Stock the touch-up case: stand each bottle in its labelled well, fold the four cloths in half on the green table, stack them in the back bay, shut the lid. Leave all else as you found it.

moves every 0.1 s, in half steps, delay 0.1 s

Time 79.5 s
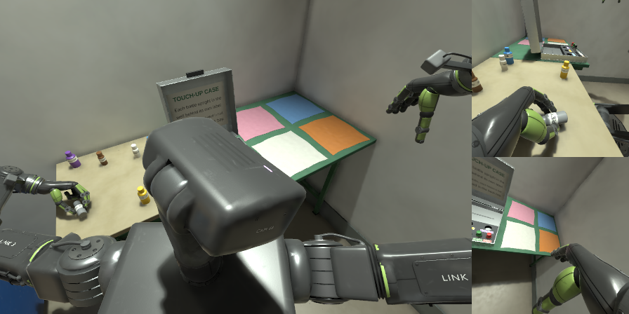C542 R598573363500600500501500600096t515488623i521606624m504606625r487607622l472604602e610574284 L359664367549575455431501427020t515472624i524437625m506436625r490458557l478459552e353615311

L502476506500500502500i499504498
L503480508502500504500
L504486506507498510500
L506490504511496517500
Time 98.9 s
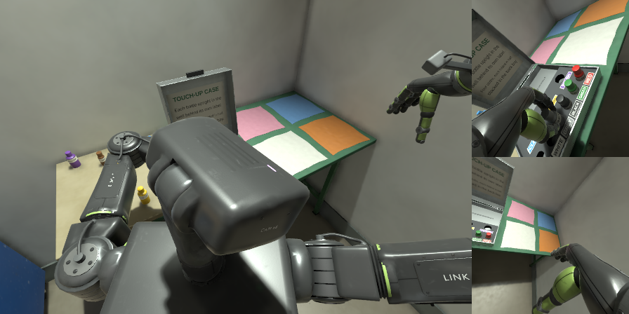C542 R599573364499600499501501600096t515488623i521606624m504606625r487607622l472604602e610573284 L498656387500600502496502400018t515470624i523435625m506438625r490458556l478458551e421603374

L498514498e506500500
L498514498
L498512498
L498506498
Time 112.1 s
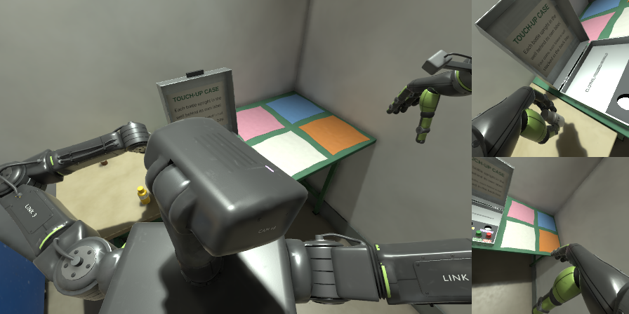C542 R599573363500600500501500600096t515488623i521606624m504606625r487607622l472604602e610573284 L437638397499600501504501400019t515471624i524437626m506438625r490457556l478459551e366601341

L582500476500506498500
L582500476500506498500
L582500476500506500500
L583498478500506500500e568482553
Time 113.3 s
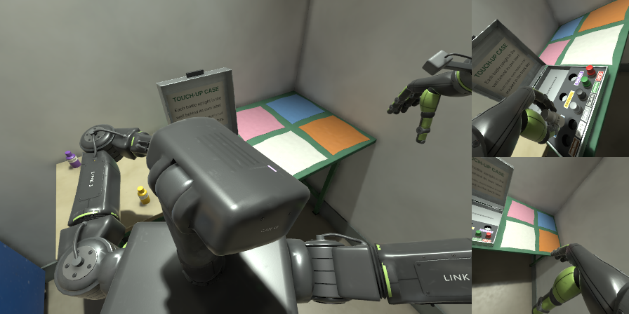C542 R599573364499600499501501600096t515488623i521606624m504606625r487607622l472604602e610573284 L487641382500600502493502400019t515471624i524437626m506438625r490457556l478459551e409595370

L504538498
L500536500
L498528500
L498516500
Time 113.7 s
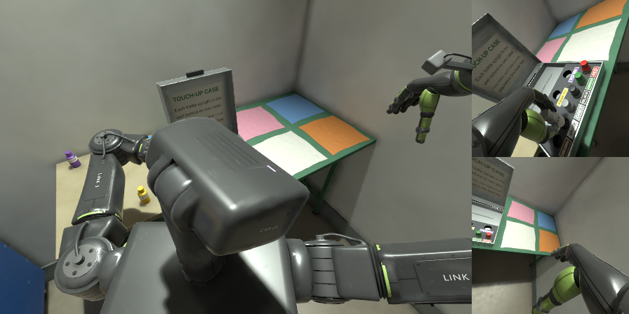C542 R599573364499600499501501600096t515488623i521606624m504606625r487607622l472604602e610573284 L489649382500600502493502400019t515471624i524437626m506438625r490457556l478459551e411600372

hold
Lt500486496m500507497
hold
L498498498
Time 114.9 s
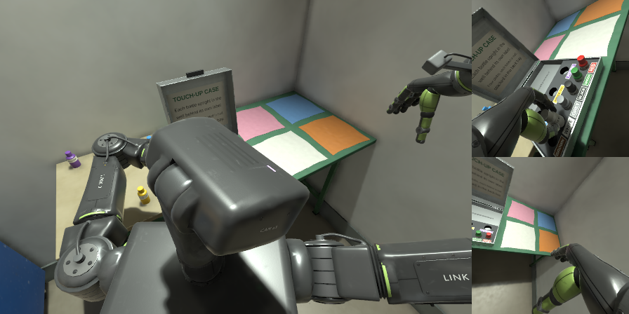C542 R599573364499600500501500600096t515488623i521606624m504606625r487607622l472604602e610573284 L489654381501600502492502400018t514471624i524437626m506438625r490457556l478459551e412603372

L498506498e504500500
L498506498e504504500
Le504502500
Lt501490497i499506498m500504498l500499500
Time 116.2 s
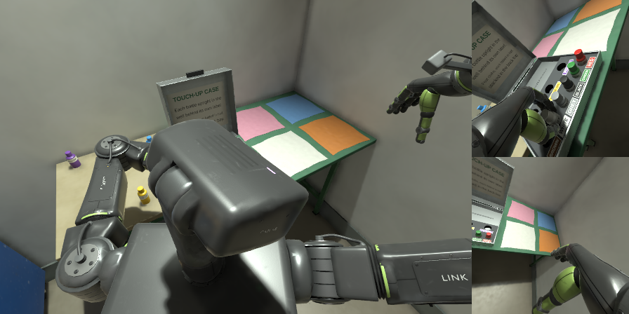C542 R599573364499600499501501600096t515488623i521606624m504606625r487607622l472604602e610573284 L489660382501600502492502400019t515471624i524437625m506437625r490457556l478458551e412605372

hold
Lt502487497m500506498
Lt502486496i499508498
Lt501489497i499506498m500505498
Lt500497499i500502499m500502499
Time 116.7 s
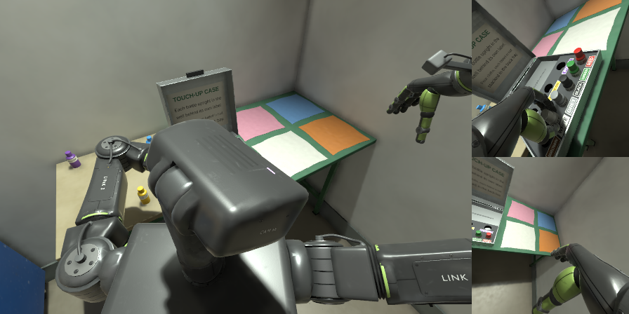C542 R599573364499600500501500600096t515488623i521606624m504606625r487607622l472604602e610573284 L489661381501600502493502400019t515471624i524437626m506437625r490457556l478458551e412606372

Lt500501500i500499500m500499500
Lt500504500i500497500m500497500
Lt500506500i499495500m500495500
Lt500509501i499492500m500492500r500500503l501502502
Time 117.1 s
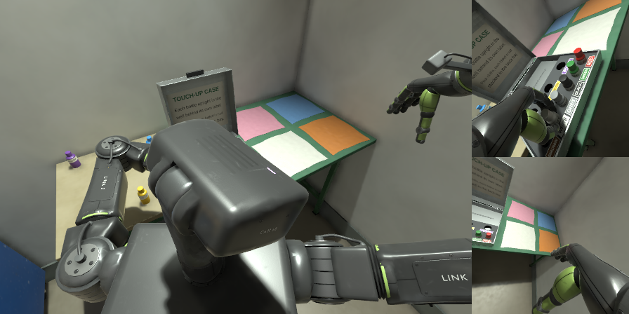C542 R599573364499600500501501600096t515488623i521606624m504606625r487607622l472604602e610573284 L489661381501600502493502400022t515472624i524435626m506435625r490457556l478458551e412606372

Lt501509500r500501504l500501503
Lt501508500i500497500m500496500r500502507l500501504
Lr500501504l500501503
Lr500500504l501503504
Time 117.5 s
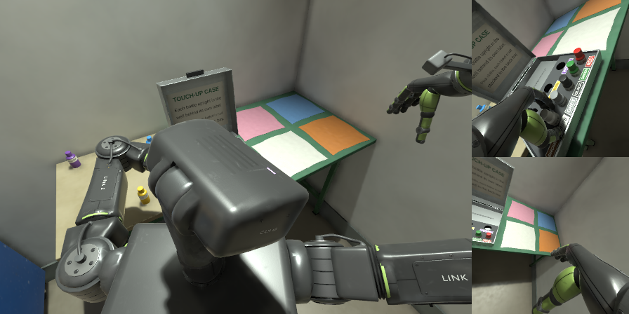C542 R599573364499600500501500600096t515488623i521606624m504606625r487607622l472604602e610573284 L489661381501600502492502400037t515480624i523428626m506428625r490459560l478459554e412606372

Lt500502501r500500502l501502503
Lt500501501r500500502l501501504
L498498500r500500502l500500502
L498490500t500500501r500500502
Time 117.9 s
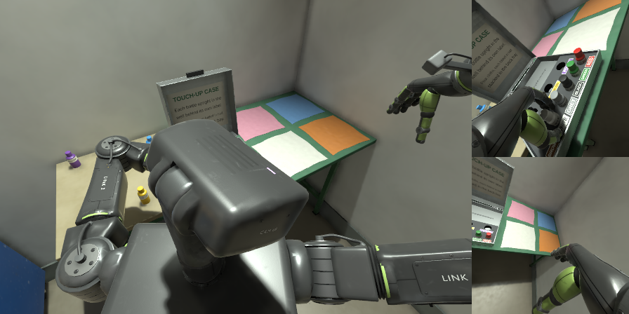C542 R599573364499600500501500600096t515488623i521606624m504606625r487607622l472604602e610573284 L489661381501600502493502400039t515482624i523428626m506428625r490459564l479462559e412606372

L498480498l500499501
L498468498t500497500r500501501
L498462500t500497499
L498460500t500497499
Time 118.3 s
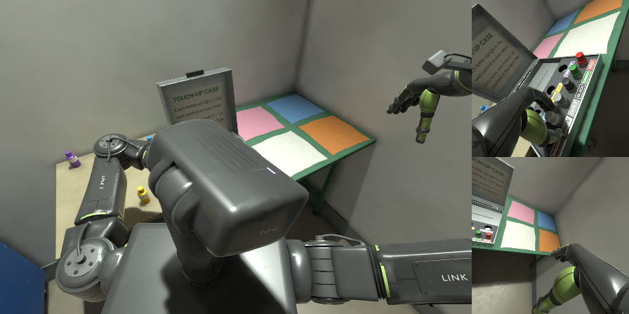C542 R599573364499600499501501600096t515488623i521606624m504606625r487607622l472604602e610573284 L489656381501600502493502400038t515481625i523428626m506428625r490460566l479461560e412604372

L498462498
L498468498
L500474498
L500486500
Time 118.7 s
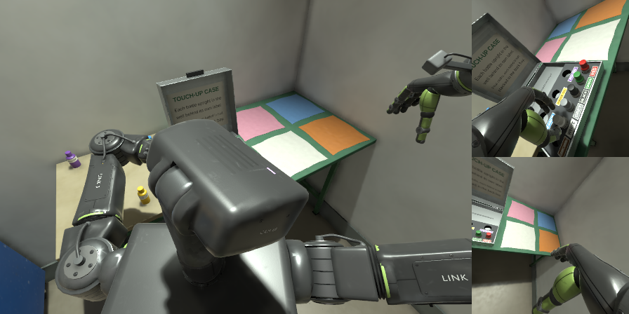C542 R599573364499600500501501600096t515488623i521606624m504606625r487607622l472604602e610573284 L489648381501600502493502400036t516479624i523428626m506428625r490460566l479461560e412600372

L498494500
hold
hold
L488490499
L478478498
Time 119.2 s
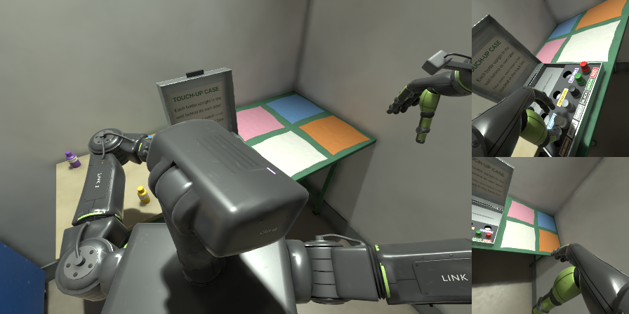C542 R599573364499600500501501600096t515488623i521606624m504606625r487607622l472604602e610573284 L489647381501600502493502400036t516479624i523428626m506428625r490460566l479461560e412599371

L464466497
L450460498e452474480
L432462505500498500500
L421468516500496500500t499501500i500499500
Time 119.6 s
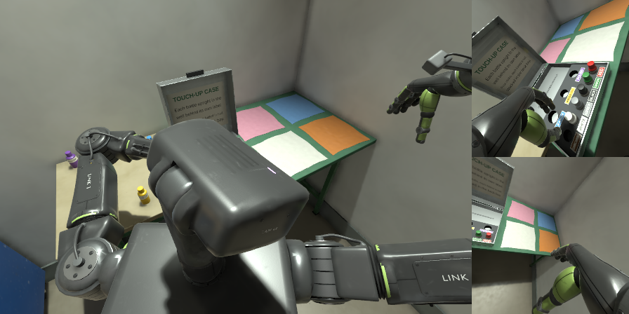C542 R599573364499600499501501600096t515488623i521606624m504606625r487607622l472604602e610573284 L482641381501600502493502400036t516479624i523428626m506428625r490460566l479461560e404595368

L416482524498494500500
L414492529500492502500m500499500
L414498531500492502500t500501500
L416498532500494500500t500501500i500499500m500498500
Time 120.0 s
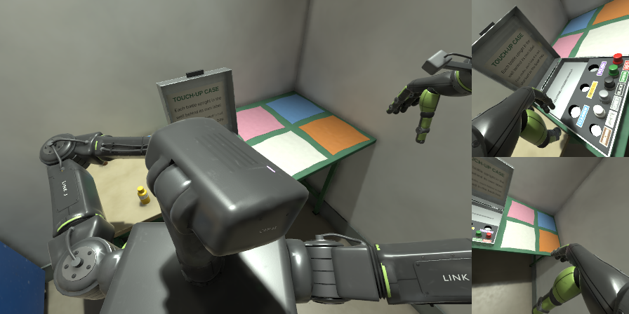C542 R599573364499600500501500600096t515488623i521606624m504606625r487607622l472604602e610573284 L464636386500600502497502400037t515479624i523427626m506427625r490460566l479461560e386596360

L414498533500492500500e436510445
L414500533500492500500t500501500i500498500
L414498533500492500500i500499500
L414498533500492500500t500502500i500499500m500499500
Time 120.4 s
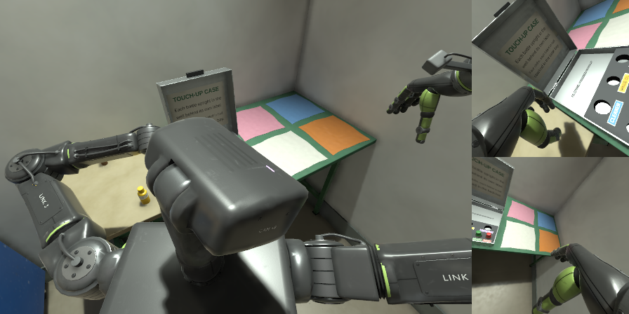C542 R599573364499600500501500600096t515488623i521606624m504606625r487607622l472604602e610574284 L446636393500600502503502400039t515480624i523426626m506426625r490460566l479461560e372599348

L414498533500492500500
L414500531500492500500i500499500
L414500531500492500500
L416498532500492500500t500501500i500499500m500499500e477502460
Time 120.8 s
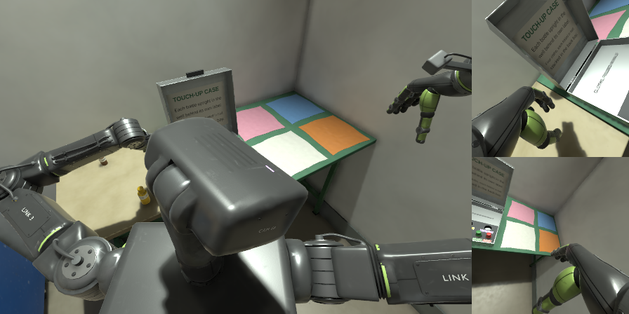C542 R599573364499600500501500600096t515488623i521606624m504606625r487607622l472604602e610574284 L427636401500600501509501400042t515482624i523425626m506425625r490460566l479461560e364603337

L416498532500492500500
L416498532500492500500t500501500i500499500m500499500
L416500532500492500500m500499500
L416500532500492500500t500501500i500498500m500499500
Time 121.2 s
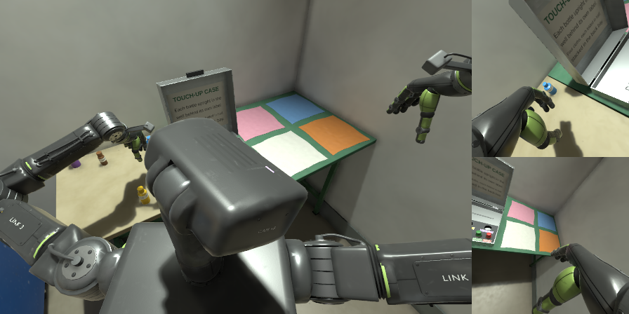C542 R599573363499600500501500600096t515488623i521606624m504606625r487607622l472604602e610574284 L408636408500600501514501401043t515482624i523424626m506424625r490460566l479461560e359604329

L416500530500494500500i500499500
L416498530500492500500t501502500i500499500m500499500
L416498532500492502500i500499500
L416498532500492502500m500499500
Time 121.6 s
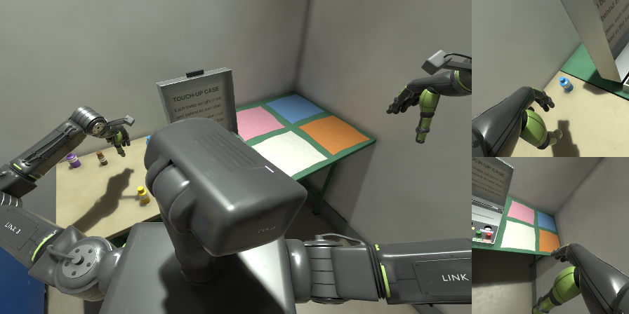C542 R599573364499600500501500600096t515488623i521606624m504606625r487607622l472604602e610574284 L390636415501600500520500402045t515483624i524423626m506423625r490460566l479461560e358605326

L418500532500492500500t500501500m500499500e502492504
L418500532502492500500t500501500i500499500m500498500e502496506
L418496532502492500500m500499500e505500512
L418500530500492500500t500501500i500498500m500499500e510498521
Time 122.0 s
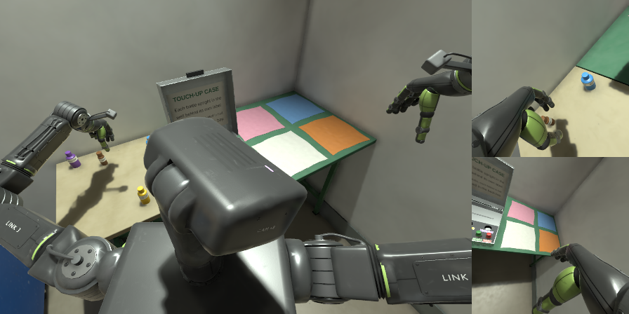C542 R599573364500600500501500600096t515488623i521606624m504606625r487607622l472604602e610574284 L371636423500600500526500403048t515485624i524422626m506422625r490460566l479461560e358605327

L428504530500494502500t500501500i500499500
L440512523500494502500
L457520517
L473532510
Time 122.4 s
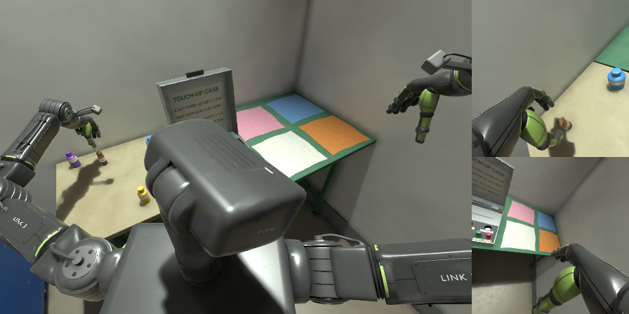C542 R599573364500600500501500600096t515488623i521606624m504606625r487607622l472604602e610574284 L355638429500600500531500405050t515485624i524421626m506421625r490460566l479461560e361605332

L486538505
L496542502
L500538500
L500530498
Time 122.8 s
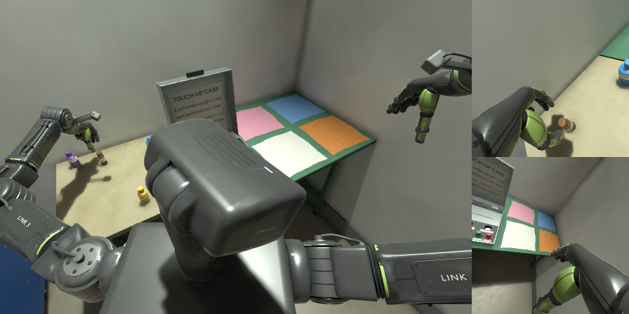C542 R599573364500600500501500600096t515488623i521606624m504606625r487607622l472604602e610574284 L351646430500600500531500405050t515486624i524421626m506421625r490460566l479461560e361608332

L500516498
L500504500500498500500
hold
hold
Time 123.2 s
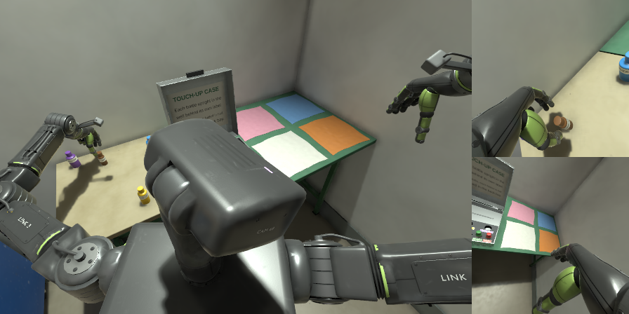C542 R598573364500600500501500600096t515488623i521606624m504606625r487607622l472604602e610574284 L351650430500600500532500405050t515486624i524421626m506421625r490460566l479461560e360609332

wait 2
L502498498
hold
L502498500
hold
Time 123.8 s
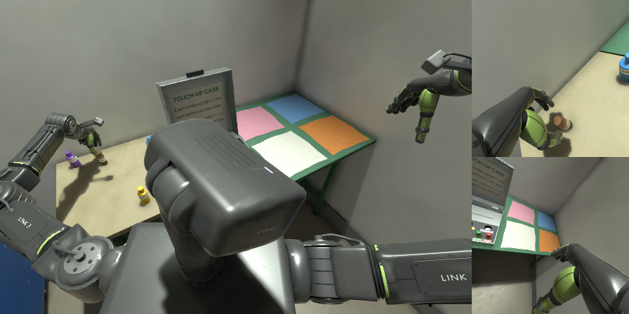C542 R599573364500600500501500600096t515488623i521606624m504606625r487607622l472604602e610574284 L351650430500600500532500405050t515486624i524421626m506421625r490460566l479461560e360609332

hold
hold
L500508498
L498520496
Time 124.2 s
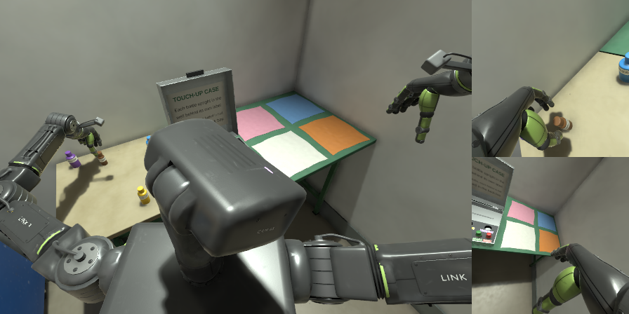C542 R599573364500600500501500600096t515488623i521606624m504606625r487607622l472604602e610574284 L352651430500600500532500405050t515486624i524421626m506421625r490460566l479461560e360609332

L498528496
L498528496t500498500i500501500m500501500
L498524498t500499500
L500520498
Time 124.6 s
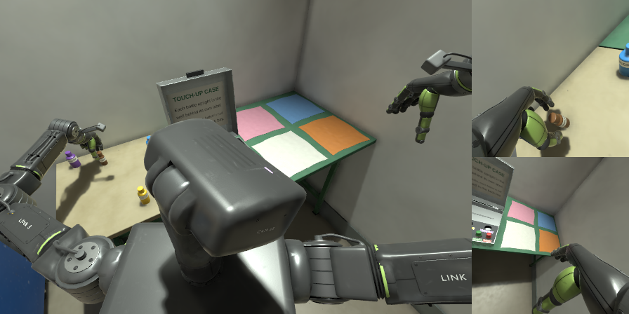C542 R599573364500600500501500600096t515488623i521606624m504606625r487607622l472604602e610574284 L351657430500600500532500405049t515485624i524421626m506421625r490460566l479461560e360611331

L502516500t500495500i500503500m500502500r500500499l500500499
L500516500t500497500m500503500r499500500
L500518500t500496500r500500499
L500516500t500501500m501500500r500500501
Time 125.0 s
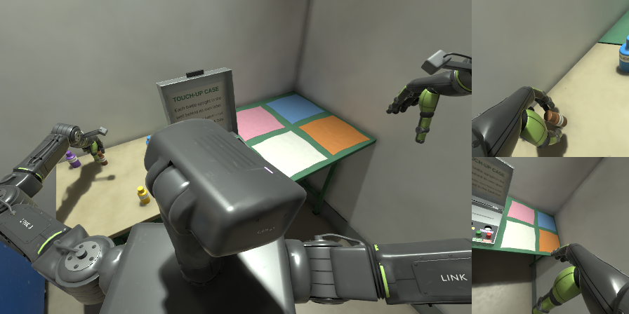C542 R599573364500600500501500600096t515488623i521606624m504606625r487607622l472604602e610574284 L351661430500600500532500405043t515482624i524424626m506424625r490460566l479461559e360612331

L500508500t500501500m500501500
Ll500500501
Lm500501500
Lt500495500i500506500m500505500
Lr500500499
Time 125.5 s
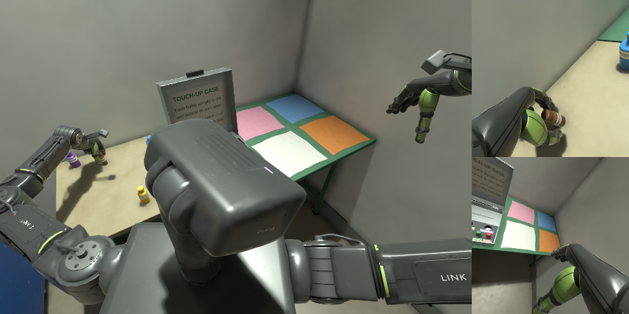C542 R599573364500600500501500600096t515488623i521606624m504606625r487607622l472604602e610574284 L351663430500600500532500405043t515482624i524424626m506425625r490460567l478461560e360613331

Li500506500m500505500
Lt500496500i500506500m500505500
Lt500496500i500506500m500505500
Li500506500m500505500
